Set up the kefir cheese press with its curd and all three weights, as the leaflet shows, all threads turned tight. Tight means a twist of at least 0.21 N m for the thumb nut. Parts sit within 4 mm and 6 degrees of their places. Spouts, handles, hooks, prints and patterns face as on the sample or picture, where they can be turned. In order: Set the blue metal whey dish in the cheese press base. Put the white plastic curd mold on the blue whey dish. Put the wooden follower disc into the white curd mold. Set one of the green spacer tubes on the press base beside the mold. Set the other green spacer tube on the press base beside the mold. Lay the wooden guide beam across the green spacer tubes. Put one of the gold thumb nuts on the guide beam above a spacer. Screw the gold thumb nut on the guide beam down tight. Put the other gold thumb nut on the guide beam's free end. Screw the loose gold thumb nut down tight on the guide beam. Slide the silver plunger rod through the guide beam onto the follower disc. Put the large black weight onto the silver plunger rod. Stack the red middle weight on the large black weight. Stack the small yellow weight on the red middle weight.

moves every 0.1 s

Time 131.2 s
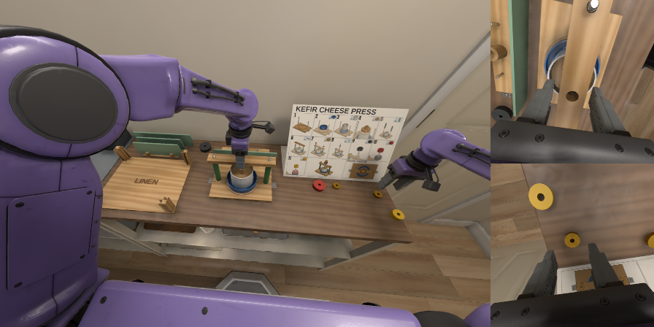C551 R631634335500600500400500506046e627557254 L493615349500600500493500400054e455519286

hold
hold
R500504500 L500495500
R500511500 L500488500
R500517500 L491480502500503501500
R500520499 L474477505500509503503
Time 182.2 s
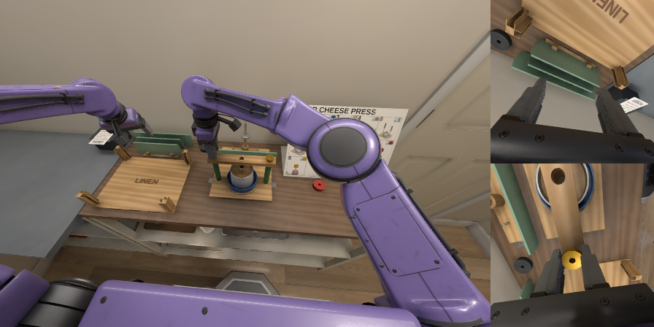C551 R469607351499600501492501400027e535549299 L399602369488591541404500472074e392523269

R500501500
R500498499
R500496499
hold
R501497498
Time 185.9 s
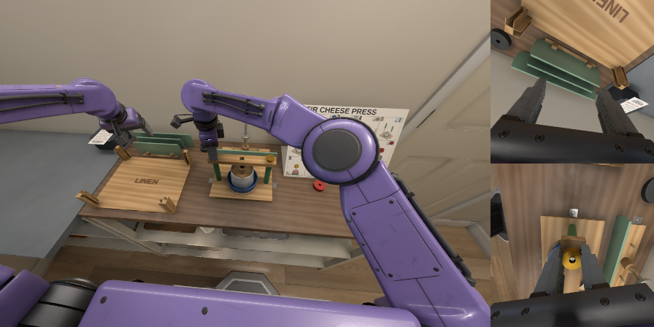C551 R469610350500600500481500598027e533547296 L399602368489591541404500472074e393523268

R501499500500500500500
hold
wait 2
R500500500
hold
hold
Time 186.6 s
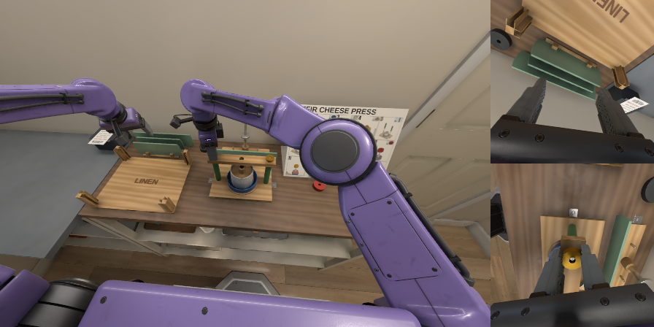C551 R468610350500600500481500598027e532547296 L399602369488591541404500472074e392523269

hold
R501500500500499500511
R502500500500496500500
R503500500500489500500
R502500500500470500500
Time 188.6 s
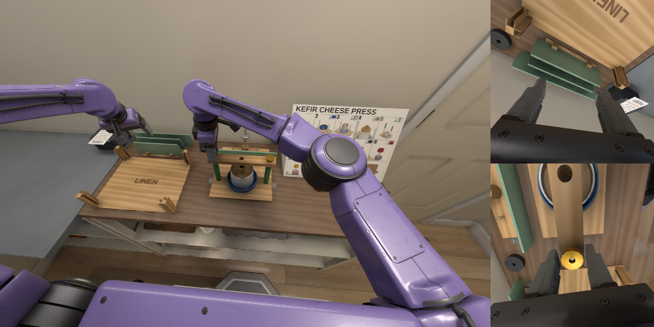C551 R469610351500600500514500401038e538562303 L399602368488591541404500472074e392523268

R500500500501434500500
R501500500500435500500
R501500500500435499500e497513501
R500500499500435499500
R500500499500435500500
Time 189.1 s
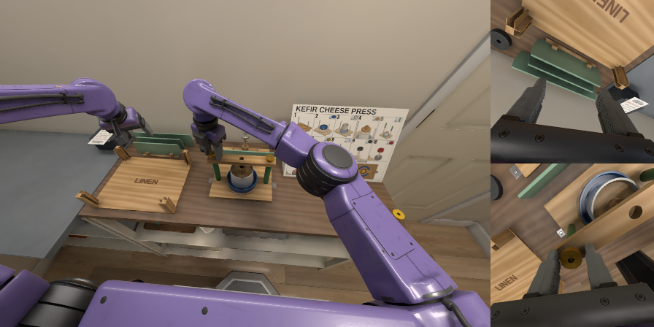C551 R469610350500600500592500460038e538568304 L399602368488591541404500472074e392523268

R500500500500435500500e498513500
R500500500500434500500
R500500500500439500480
R500500500501461500500
R501500500501489500500
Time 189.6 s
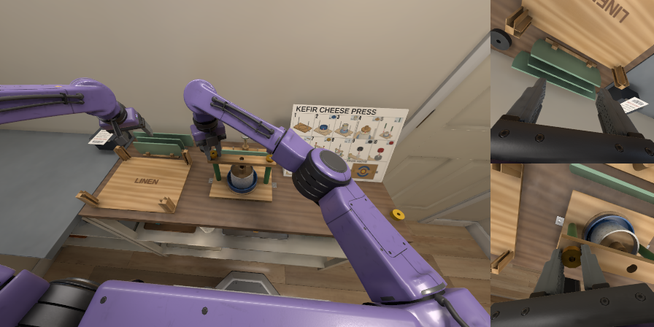C551 R469610350500600500591500542027e537572304 L399602369488591541404500472074e392523269

R501500500500522500500e501500500
R501500500500545500500
R501500500500557500500
R501500500500561500500e502490500
R501500500500562500500
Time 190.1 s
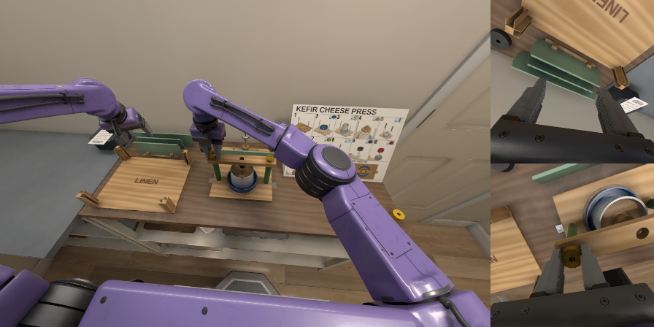C551 R469609350500600500596500472027e538569304 L399602368488591541404500472074e392523268

R502500500500562500500
R502500500500562500500e503487499
R502500500500562500500
R502500500500563500500e500490499
R502500500500563500500
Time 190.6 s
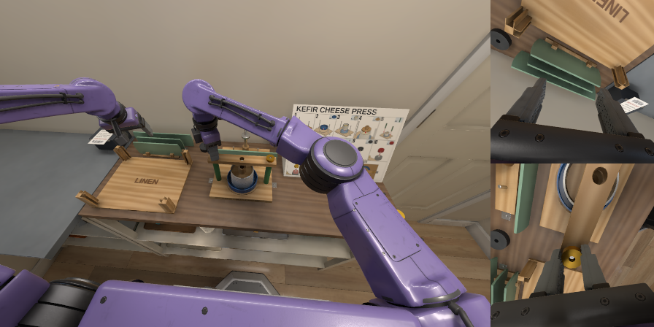C551 R469610350500600500532500405027e538564303 L399602368489591541404500472074e392523268

R502500500500562500500
R503500500500562500500e500488498
R503500499500562500500
R503500499500562500500
R503500499500562500500e500489497
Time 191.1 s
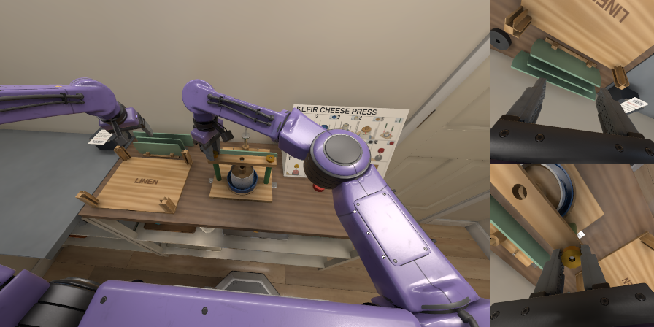C551 R469610350500600500441500420027e538558302 L399602368489591541404500472074e393523268

R502500499500562500500
R502500499500562500500
R502500498500562500500e498488496
R502500498500562500500
R502500498500562500500
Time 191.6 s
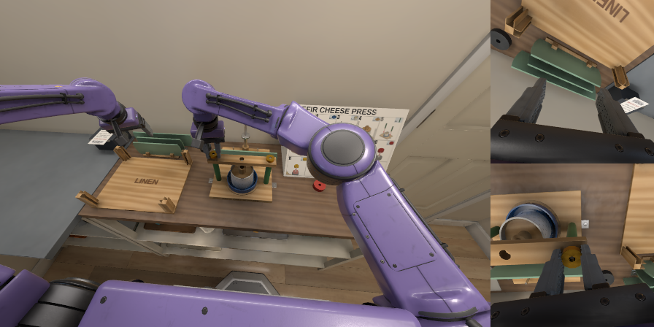C551 R469610350500600500400500503027e537554300 L399602368488591541404500472074e392523268

R502500498500562500500e497489495
R501500498500562500500
R501500498500562500500
R501500498500562500500e495491494
R501500499500562500500
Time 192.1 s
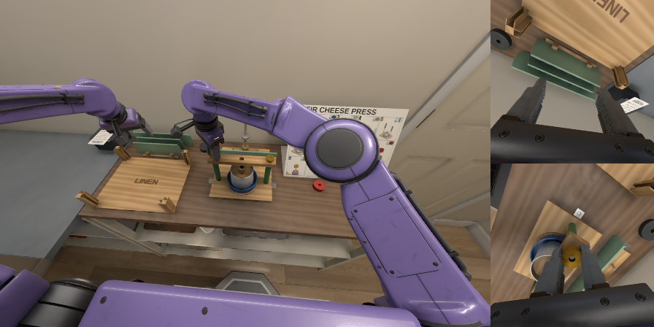C551 R469610350500600500445500584027e534549298 L399602368488591541404500472074e392523268

R501500499500559500500e497493494
R501500499500541500500
R501500499500520500500
hold
hold
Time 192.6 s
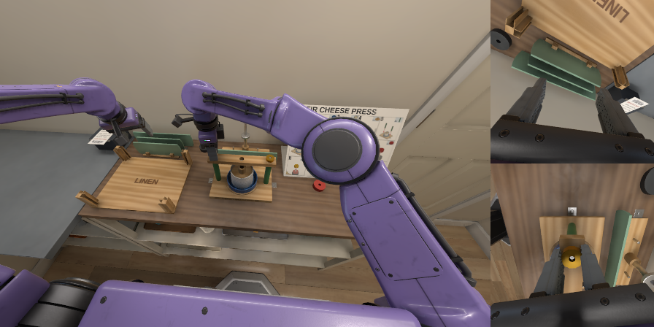C551 R469610350500600500488500599027e533547296 L399602368488591541404500472074e392523268

hold
R500500499500496500511
R500500499500489500500
R500500499500472500500e505505504
R501499500500455500500
R501500501500443500500
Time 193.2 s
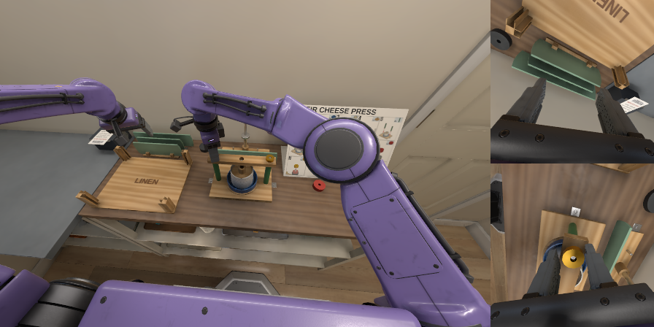C551 R469610350500600500460500592038e534548298 L399602369488591541404500472074e392523269

R500500501500439500500e506511506
R500500500500439500500
R500500499500439500500
R500500499500439500500e506512506
R500500500500439500500
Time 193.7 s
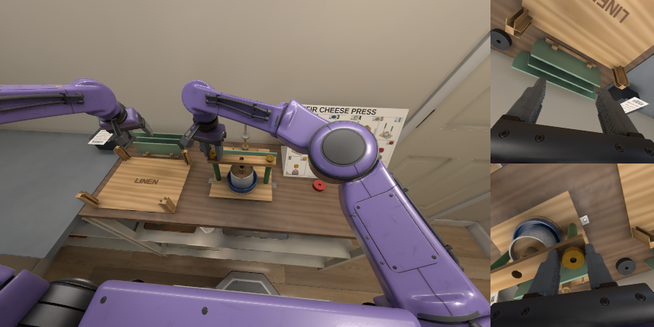C551 R469610350500600500402500520038e536552300 L399602368488591541404500472074e392523268

R500500500500439500500
R500500500500439500500e503513505
R501500500500438499500
R501500500500438500500
R500500500500439500500e502513503
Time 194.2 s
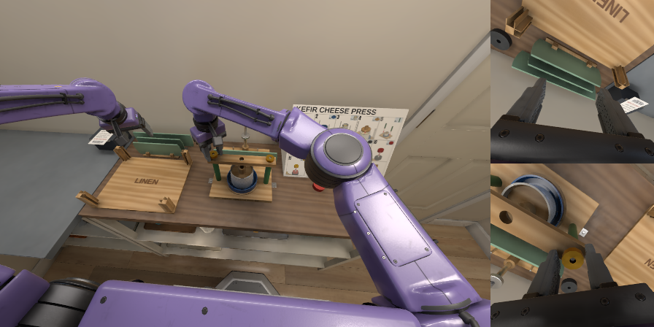C551 R469610350500600500428500431038e538558302 L399602369488591541404500472074e392523269

R500500500500439500500
R500501500500439500500
R500500500501439500500e501513503
R500500500501439500500
R500500500500439500500
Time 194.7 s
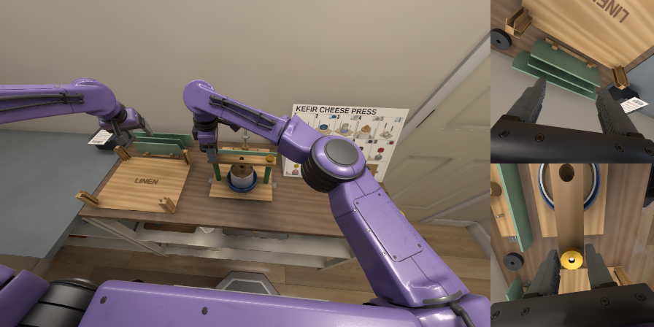C551 R469610350499600500515500401038e538564304 L399602368488591541404500472074e392523268

R501500500500438499500e498512501
R500500499500438499500
R500500499501438500500e500514502
R500500500500439500500
R500500500500439500500
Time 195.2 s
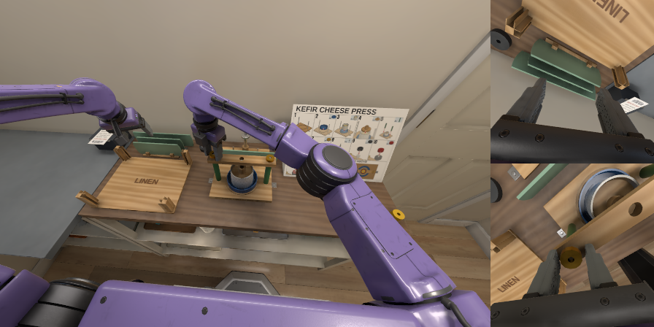C551 R469610350500600500590500457038e538569304 L399602368488591541404500472074e392523268

R500500500500439500500e496512500
R500500500501439500500
R500500499500443500480
R500500500500464500500
R501500500500491500500
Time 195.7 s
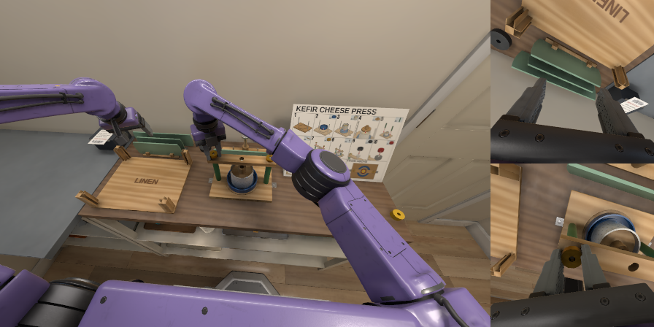C551 R469610350500600500591500541028e537573304 L399602369488591541404500472074e392523268

R501500500500522500500e501499500
R501500500500544500500
R501500501500557500500e501492501
R501500501500561500500
R501500501500562500500
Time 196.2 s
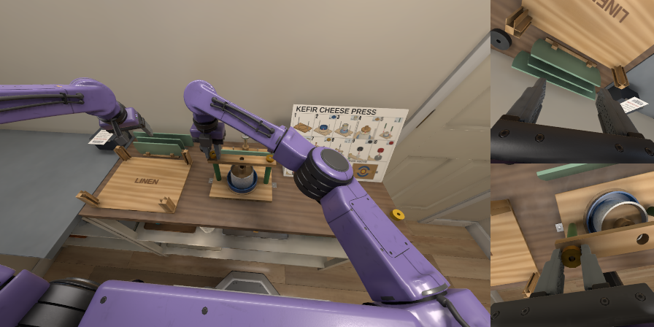C551 R469610350499600500598501481027e538571304 L399602369488591541404500472074e392523269

R502500501500562500500e502489500
R502500501500562500500
R502500501500562500500
R502500500500562500500e501489499
R503500500500563500500
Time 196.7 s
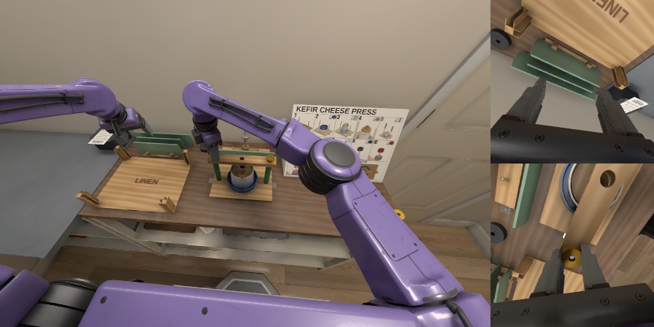C551 R469610350500600500541500409027e538565304 L399602368489591541404500472074e392523268

R503500500500562500500
R503500500500562500500e501489498
R503500499500562500500
R503500499500562500500
R503500499500562500500e500489497
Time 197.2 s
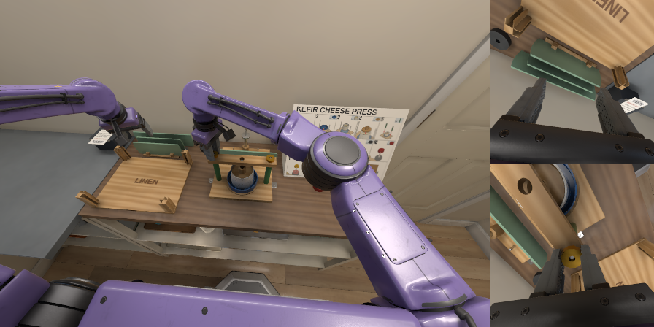C551 R469610350500600500448500415027e538559302 L399602368489591541404500472074e393523268

R503500498500562500500
R503500498500562500500
R502500498500562500500e499489496
R502500498500562500500
R502500498500562500500
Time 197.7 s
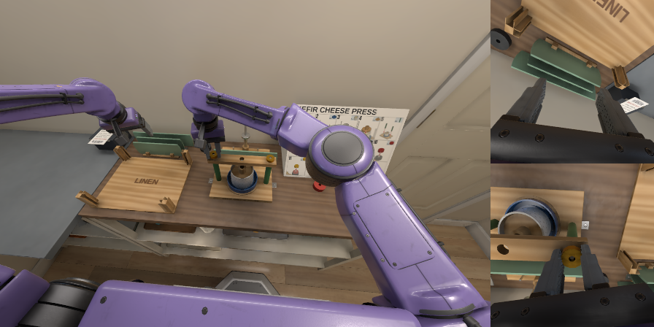C551 R469610351500600500400500494027e537555301 L399602368489591541404500472074e392523268

R502500498500562500500e498489495
R501500498500562500500
R501500498500562501500
R501500498500562501500e496488494
R501500498500562500500
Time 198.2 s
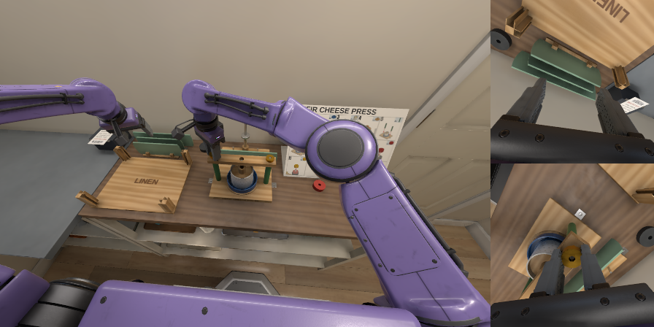C551 R469610351500600500438500579027e535549298 L399602368488591541404500472074e392523268

R500500498500558500500
R500500499500540500500e497494496
R500500499500520500500
hold
hold
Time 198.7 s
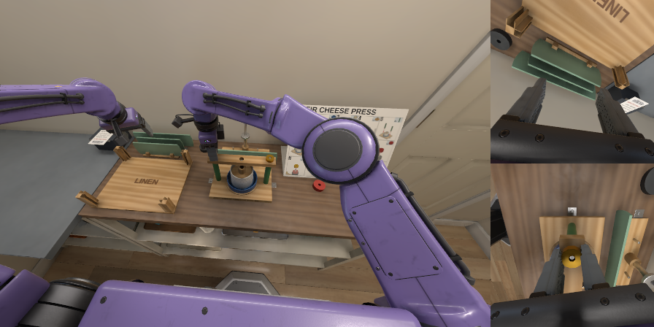C551 R469610350500600500489500599027e533547297 L399602368488591541404500472074e392523268

hold
R500500499500496500511
R500500499500489500500
R500500500500472500500
R500500500500455500500
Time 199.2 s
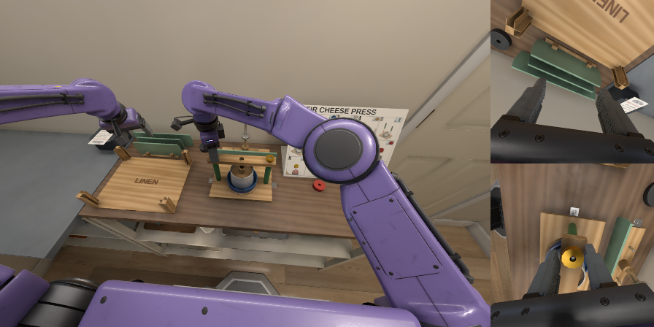C551 R469610350500600500468500595038e533548297 L399602369488591541404500472074e392523269

R500500500500443500500e507510506
R501500500500439500500
R501500500500439500500
R500500500500439500500e506512506
R500500500500439500500
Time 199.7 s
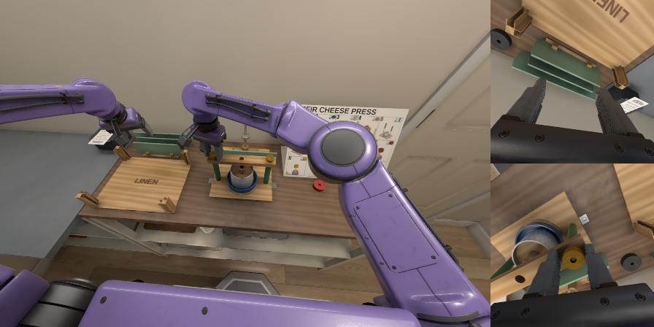C551 R469610350500600500404500529038e536552300 L399602369488591541404500472074e392523268

R500500500500439500500
R501500500500439500500e504512505
R500500499500438500500
R500500500501438500500
R500500500501438500500e502513505
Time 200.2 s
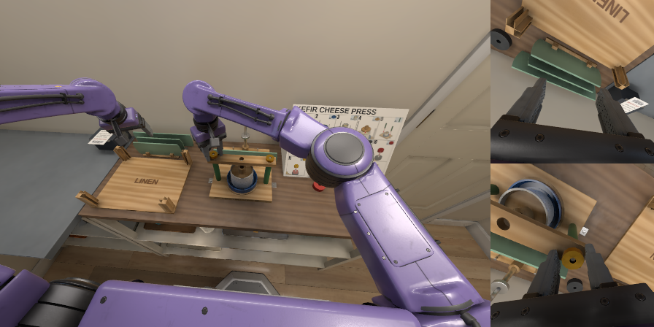C551 R469610350499600500422500438038e538557302 L399602368488591541404500472074e392523268

R500500500500439499500
R501500500500439499500
R500500500500439499500e499513502
R500500500500438500500
R500500500500439500500
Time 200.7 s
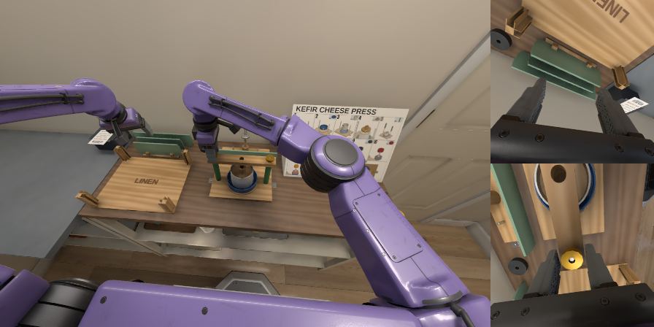C551 R469610350500600500507500400038e538563303 L399602368488591541404500472074e392523268

R501500500500439500500e501513502
R501500499500439500500
R500500500500438500500
R500500500500438500500e499512500
R500500500501438500500
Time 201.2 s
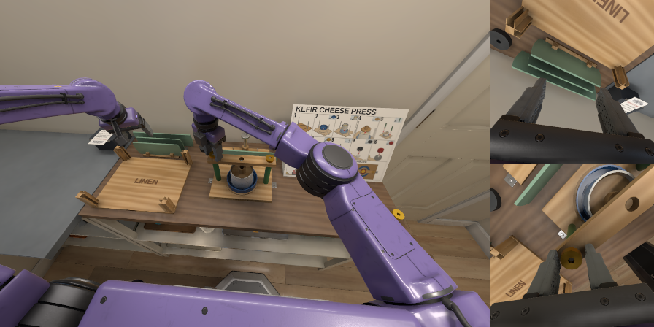C551 R469610350500600500586500449038e538568304 L399602368488591541404500472074e392523268

R500500499501439500500e499514501
R500500500500439500500
R500500500500439499500
R500500500500443499480e495510499
R500500499500464500500
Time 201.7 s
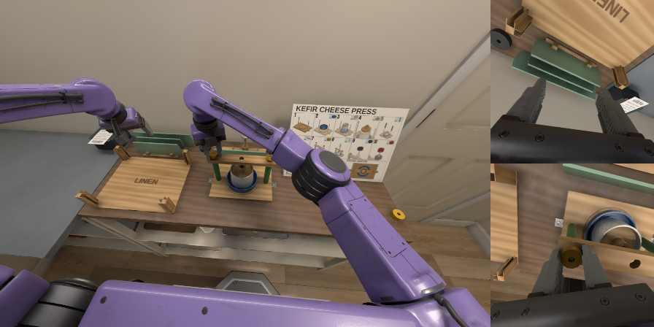C551 R469610350500600500593500538028e537573304 L399602369488591541404500472074e392523268

R500500500500490500500
R501500500500522500500
R501500500500544500500e503494500
R501500500500557500500
R501500500500561500500
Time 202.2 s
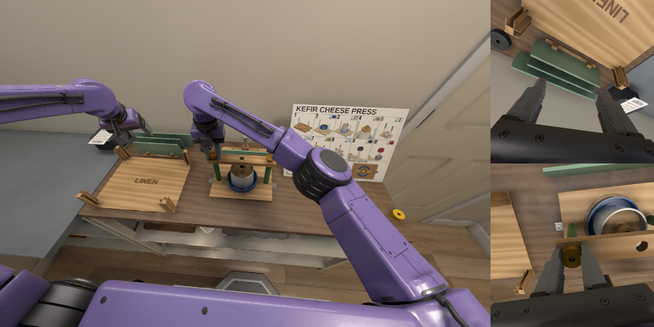C551 R469610350500600500600500492027e537571304 L399602368489591541404500472074e392523268

R501500500500562500500e503488500
R502500500500562500500
R502500500500563500500e502489500
R502500500500562500500
R502500500501562500500e503489499
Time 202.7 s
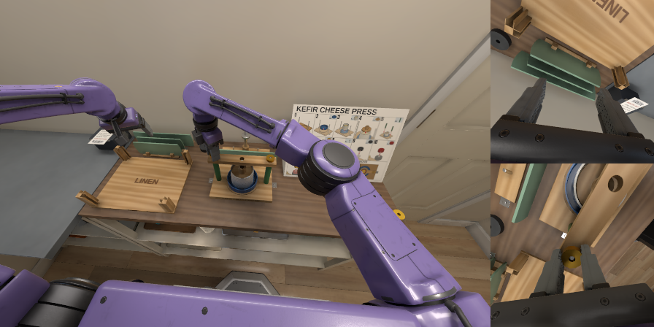C551 R469610350500600500550500413027e538566304 L399602368489591541404500472074e392523268

R502500500500562500500
R502500500500562500500e502490498
R503500500500562500500
R503500499500562500500e501490499
R503500499500562500500
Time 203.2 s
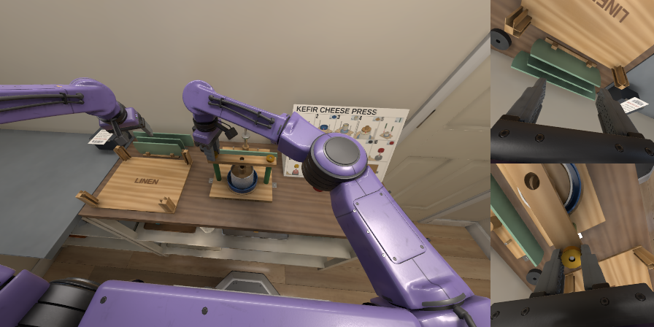C551 R469610350500600500457500410027e538561303 L399602368489591541404500472074e393523268

R503500499500562500500
R503500499500562500500e499488497
R502500498500562500500
R502500498500562500500
R502500498500562500500e498489496
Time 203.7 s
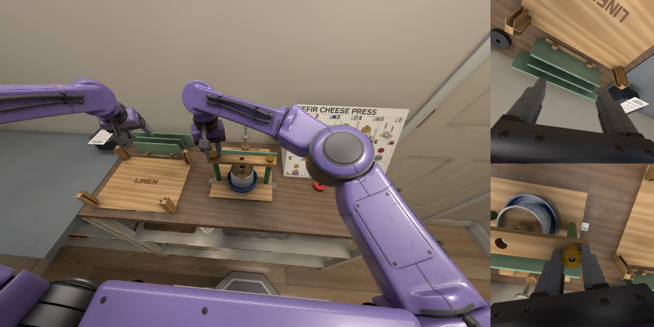C551 R469610351500600500401500484027e537555301 L399602368489591541404500472074e392523268

R502500498500562500500
R502500498500562500500
R501500498500562500500e496489494
R501500498500562500500
R501500498500562501500
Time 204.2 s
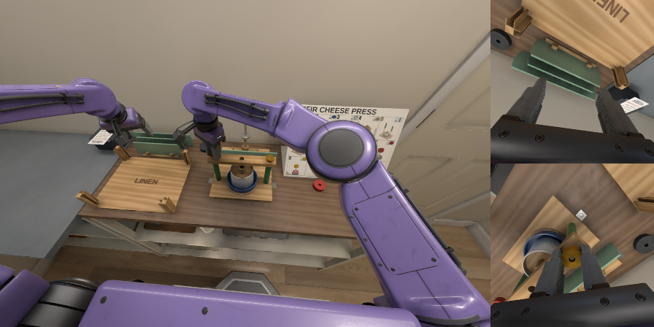C551 R469610351500600500430500572027e535551299 L399602368488591541404500472074e392523268

R501500498500562501500e496489495
R501500499500559500500
R501500499500541500500
hold
hold
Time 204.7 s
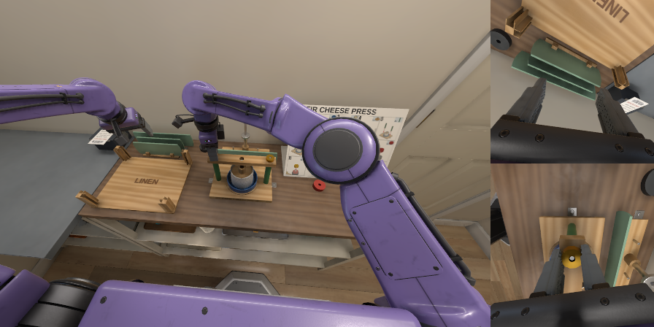C551 R469610351500600500488500599027e533547297 L399602368488591541404500472074e392523268

hold
hold
R500500499500496500511
R500500499500489500500
R500499500500471500500e504505503
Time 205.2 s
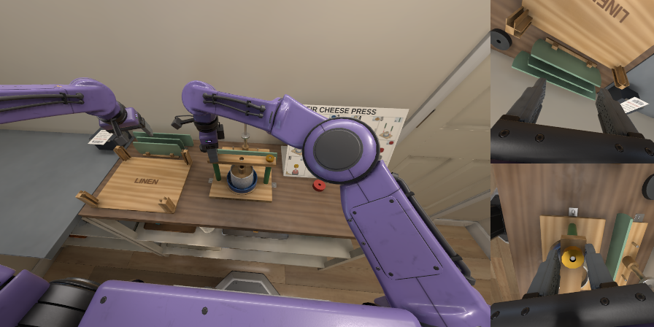C551 R469610350500600500479500598038e533547297 L399602369488591541404500472074e392523268

R501500500500452500500
R500500500500439500500e508511507
R500500500500434500500
R500500500500433500500
R501500500500433500500e506512506
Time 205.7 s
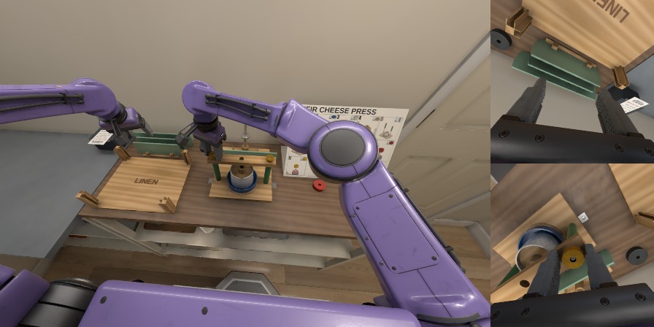C551 R469610350500600500408500540038e536551299 L399602368488591541404500472074e392523268

R500500500500434500500
R500500500500434500500e505515506
R500500500501434500500
R500500500501434500500e503514506
R501500500500434499500
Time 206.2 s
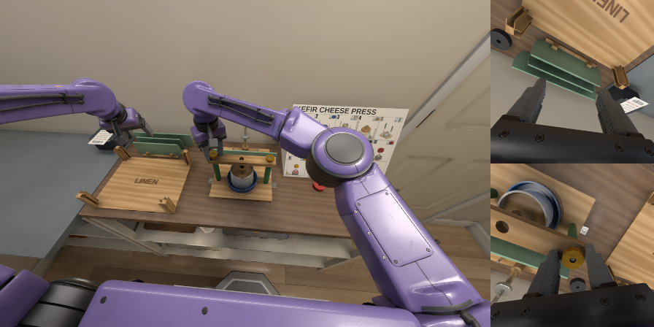C551 R469610350499600500419500441038e538557302 L399602368488591541404500472074e392523268

R501500499500433499500e501515504
R500500499500433499500
R500500500500433500500
R500500500500434500500e499514503
R500500500500434500500
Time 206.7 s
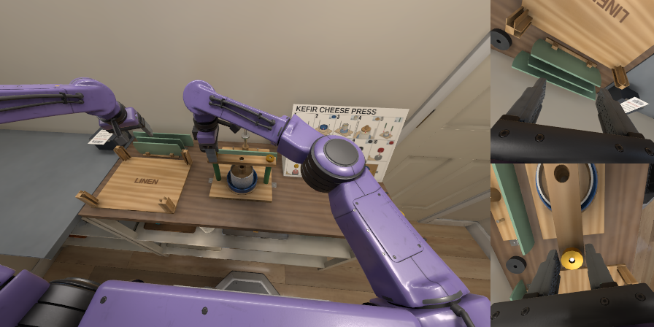C551 R469610350500600500500500400038e538563303 L399602368488591541404500472074e392523268

R500501500500434500500
R500500500501434500500e500513502
R500500500501433500500
R500500499500433500500e497515501
R501500500500434499500
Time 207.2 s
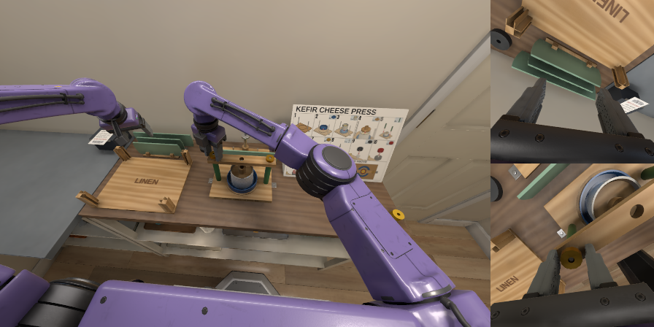C551 R469610350500600500591500459038e538569304 L399602368488591541404500472074e392523269

R500500500500434499500
R500500500501434500500e496512501
R500500499500438500480
R500500499500460500500
R500500500500489500500
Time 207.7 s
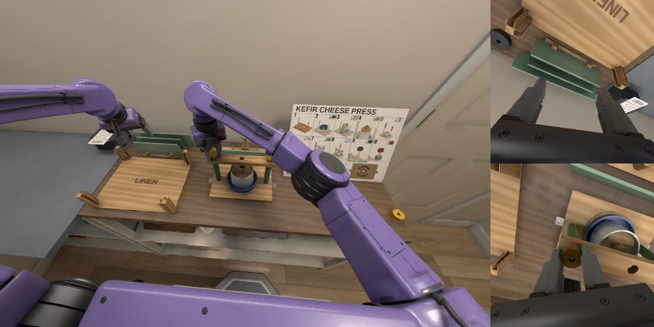C551 R469610350500600500591500542028e537574304 L399602369488591541404500472074e392523268

R501500500500522500500e502498500
R501500500500544500500
R501500501500557500500
R501500501500561500500e502490500
R501500501500562500500
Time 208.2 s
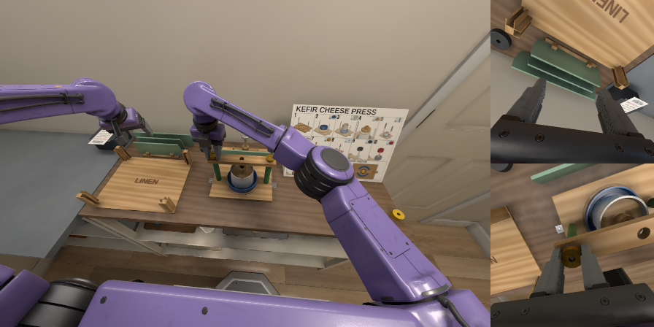C551 R469610350500600500596500472027e537570304 L399602369488591541404500472074e392523269

R502500501500562500500
R502500501500562500500e504489499
R502500500500562500500
R502500500500562500500e502490499
R503500500500562500500
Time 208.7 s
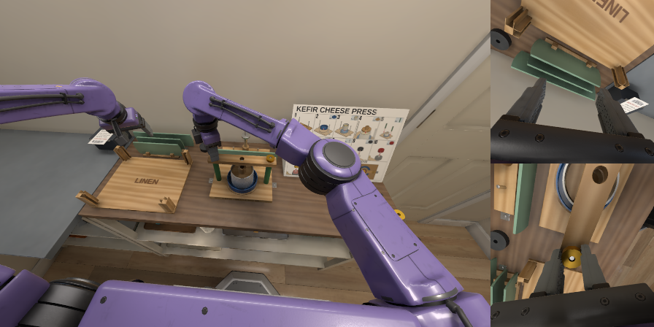C551 R469610350500600500532500405027e538565304 L399602368489591541404500472074e392523268

R503500500500562500500e501489499
R503500500500562500500
R503500499500562500500e501489498
R503500499500562500500
R503500499500562500500e500489498
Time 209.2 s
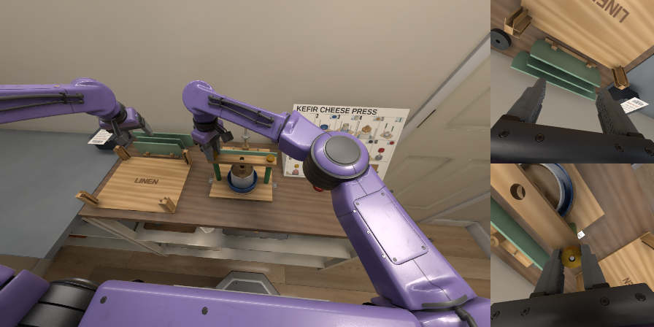C551 R469610350500600500440500420027e538560302 L399602368489591540404500472074e393523268

R503500499500562500500
R503500498500562500500
R502500498500562500500e498489496
R502500498500562500500
R502500498500562500500
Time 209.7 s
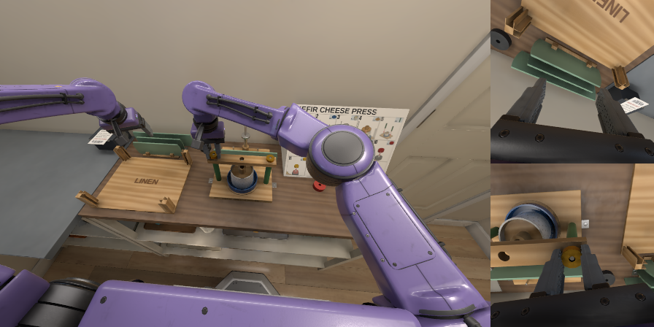C551 R469611351500600501400500504027e537555301 L399602368489591540404500472074e392523268

R502500498500562500500e497489495
R501500498500562501500
R501500498500561501500
R501500498500561501500e497489495
R501500498500562500500
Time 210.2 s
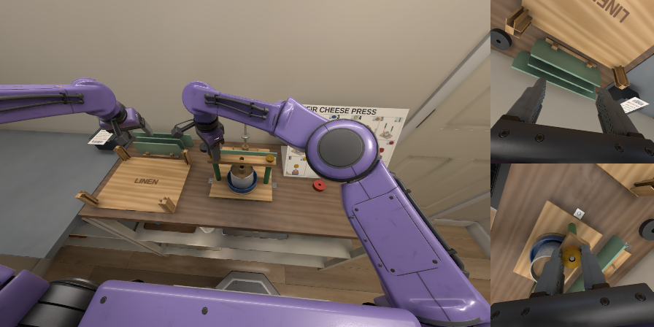C551 R469611351500600500446500584027e535550298 L399602368488591541404500472074e392523268

R501500499500559500500
R500500499500541500500
hold
hold
hold
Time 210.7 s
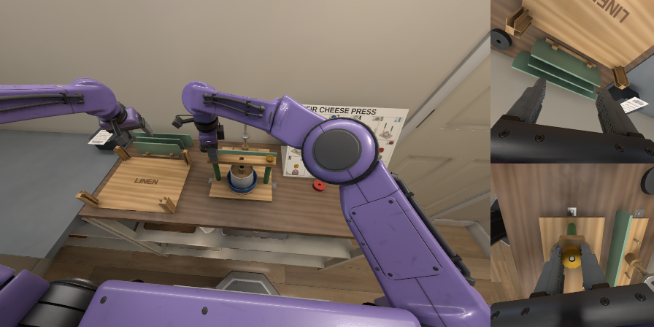C551 R469611350500600500489500599027e533547297 L399602368488591541404500472074e392523268

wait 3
R500500499
hold
hold
R500499499500496500511
R500499499500489500500
R500500498500472500500e506506505
R501500499500455500500
